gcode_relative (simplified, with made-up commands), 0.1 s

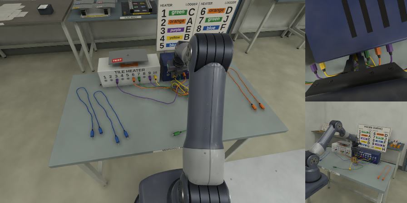R 680 -79 63, 31 0 -95, 1 -100 0, 13. Base. Head -9 50. Camera 17 160 648, 63 -11 -77, -15 -99 1

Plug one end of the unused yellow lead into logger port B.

G91 G1 X-0.5 Y0.2 Z0.8 A0.0 B0.0 C0.0 S23.3
